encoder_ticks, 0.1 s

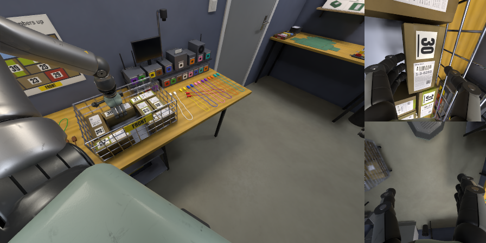R joints 165 39 -141 108 -83 51 75, 439 -305 395, 0 0 -100, 48 88 0, 126, tips 0 -75 145, 23 74 147, 0 74 147, -23 74 147. L joints -21 124 -17 106 -43 -1 2, 428 637 98, 15 34 -93, 38 85 37, 82, tips 0 51 145, 23 -49 146, 0 -49 147, -23 -49 147. Torso joints 692. Base. Head 29 49. Camera 122 38 616, 58 32 -75, 48 -88 0
3921,2487,444,3280,1099,2623,2906,126,0,-75,145,23,74,147,0,74,147,-23,74,147,1811,3462,1855,3257,1554,2033,2073,82,0,51,145,23,-49,146,0,-49,147,-23,-49,147,692,0,0,2048,2374,2602

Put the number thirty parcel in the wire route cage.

3922,2487,444,3280,1098,2623,2905,126,0,-75,145,23,74,147,0,74,147,-23,74,147,1805,3474,1849,3308,1558,1916,2115,82,0,50,145,23,-49,146,0,-49,147,-23,-49,147,692,0,0,2048,2373,2602
